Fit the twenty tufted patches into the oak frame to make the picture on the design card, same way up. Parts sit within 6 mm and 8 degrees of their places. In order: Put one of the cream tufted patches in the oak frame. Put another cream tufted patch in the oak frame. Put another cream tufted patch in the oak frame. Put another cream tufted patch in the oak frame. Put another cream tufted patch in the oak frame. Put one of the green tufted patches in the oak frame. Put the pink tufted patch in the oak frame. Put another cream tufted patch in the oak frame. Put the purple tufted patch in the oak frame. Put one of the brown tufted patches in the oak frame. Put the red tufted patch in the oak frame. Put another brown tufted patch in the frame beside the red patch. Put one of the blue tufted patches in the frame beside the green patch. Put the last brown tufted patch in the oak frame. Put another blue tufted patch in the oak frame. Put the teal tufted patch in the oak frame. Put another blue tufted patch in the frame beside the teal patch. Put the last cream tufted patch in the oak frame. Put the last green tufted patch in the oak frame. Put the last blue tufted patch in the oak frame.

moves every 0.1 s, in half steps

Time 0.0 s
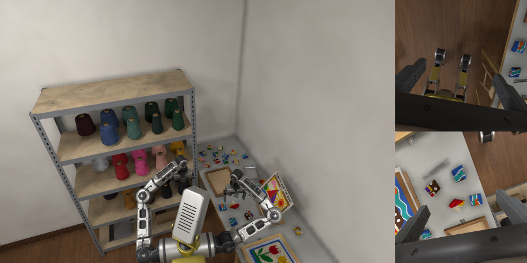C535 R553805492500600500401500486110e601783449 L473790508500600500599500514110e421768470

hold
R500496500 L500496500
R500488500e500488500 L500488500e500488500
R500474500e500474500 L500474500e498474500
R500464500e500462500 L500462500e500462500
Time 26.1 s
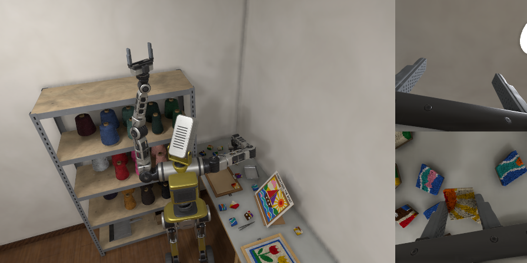C535 R573848652499597523599499511045e589775574 L431576538506400492431501428110e410700537

R483502395498422502500
R485502395498422502500
R485502395498420500500
R484502393498420500500e516498420
R486502393498422500500e512500421
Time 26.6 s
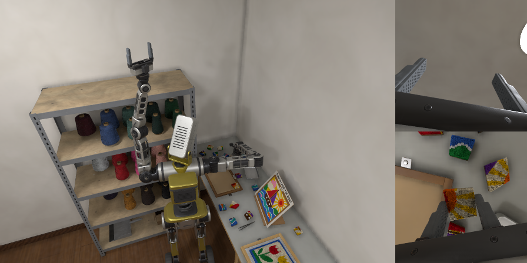C535 R569848623483597516565499576045e597773550 L430576538506400493431501428110e411700537

R486502393498422500500e506498424
R488502392498420500500e501494427
R488502392498420500500e497494429
R488504394498422500500e494492434
R491516406498430500500e493490450
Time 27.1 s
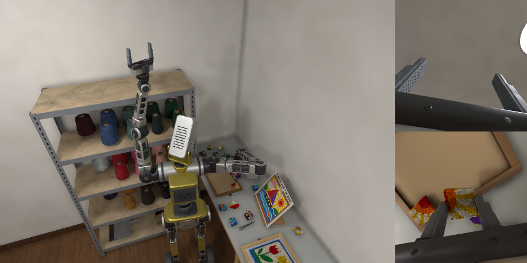C535 R566848594478598500497499600045e597772530 L431576538506400492431501428110e411700536

R494528424498442500500e494492469
R497528450498458500500
R499524472498472500500
R500514488500486500500
R500504498500496500500
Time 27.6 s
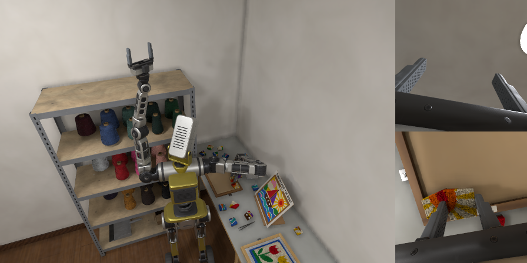C535 R565854584479597493468500595045e596771525 L431576538506400493431501428110e411700536

hold
R500500500
R500502500
R498512500500500498500
R498522500
R498522500500500498500
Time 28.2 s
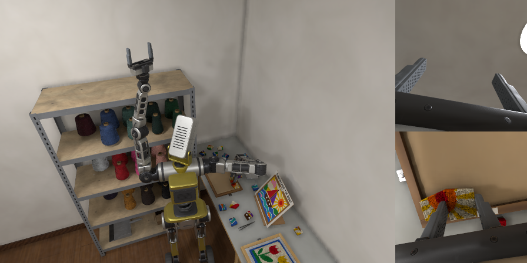C535 R564857584479598493467500594045e596771527 L431576538506400493431501428110e411700536

R500518500498500498500
R502514502485500495500
R504512501472500491500
R502508502476500490500
R500504502487500494500
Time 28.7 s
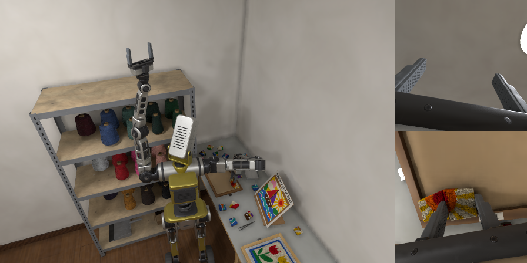C535 R565861585485596478468517593045e597772539 L431576538506400493431501428110e411700536

R500502500493500497500
hold
hold
hold
R500500500
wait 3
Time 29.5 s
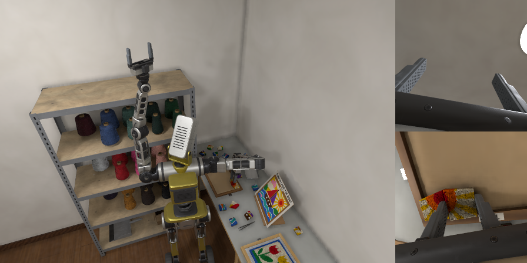C535 R565861585486596475468520593045e597772541 L431576538506400493431501428110e411700536

R500500500500500500515
R500500500500500500510
hold
hold
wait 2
R499482504521500506500
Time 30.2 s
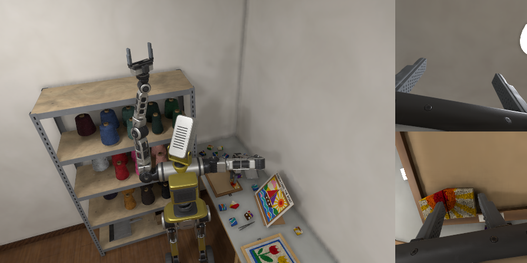C535 R565861585486596475468520593055e597772541 L431576538506400493431501428110e411700536

R496462511539502513511
R491454520528514511500
R485456537509530506500
R470466569499546506500
R459474595498560509500
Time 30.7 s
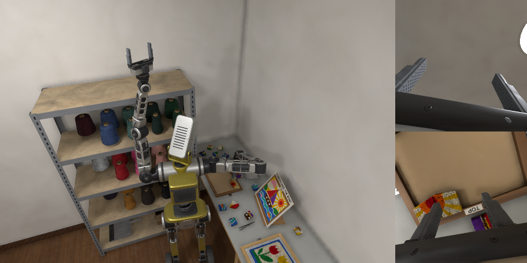C535 R561850594476597498488499599066e597771532 L431576538506400493431501428110e411700536

R455484608500566510500
R454494612502566510500
R452500615503566507500
R454500614505568507500
R456500614505568507500
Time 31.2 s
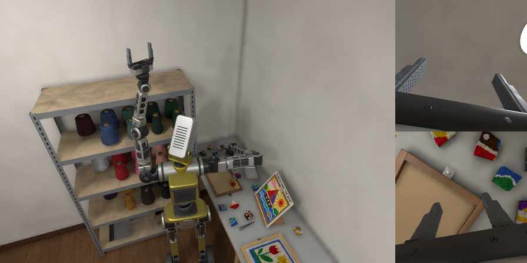C535 R548848625472595516550500587066e596774556 L431576538506400493431501428110e411700536

R456500614505566507500
R458500614507566507500e470504589
R458500614509566504500
R460498615511566502500
R460500613511568502500
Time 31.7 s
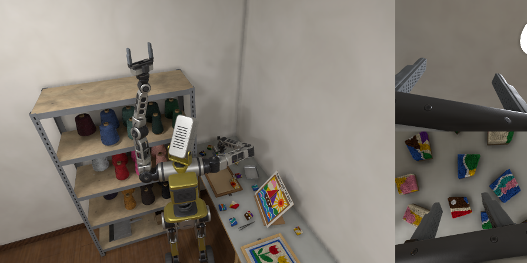C535 R536847657484592536592500540066e585776581 L431576538506400493431501428110e411700536

R462500613511568502500
R464504611510566500500
R465518608510566498500e396516586
R466530604510566498500e379522582
R472534589509558496500
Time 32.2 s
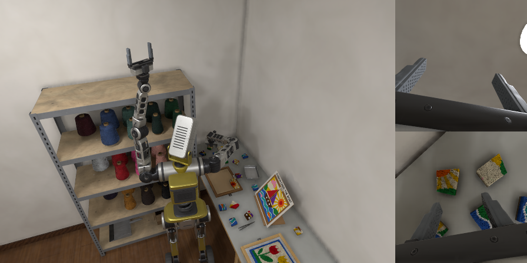C535 R526851687510588546597501477066e559781605 L430575538506400493431501428110e411700536

R478536569507548495500
R488532547507536495500
R495526527506524497500
R500516512504512497500
hold
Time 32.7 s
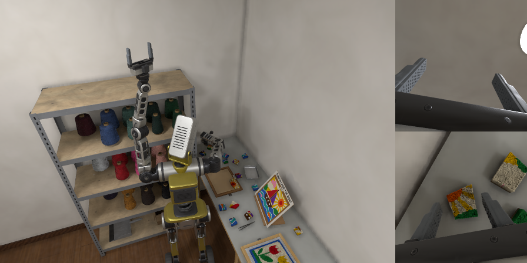C535 R522858699526586545586500449066e536788612 L430576538506400493431501428110e411700536

R502502500500500500500
hold
hold
R498516500500502500496
R498532500
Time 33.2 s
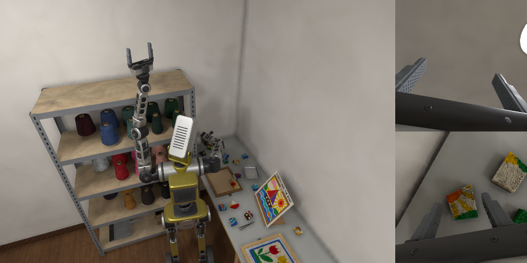C535 R522860699526586544586500449066e535789612 L431576538506400492431501428110e411700536

R498530500500500498500
R498518500
R500510500
hold
hold
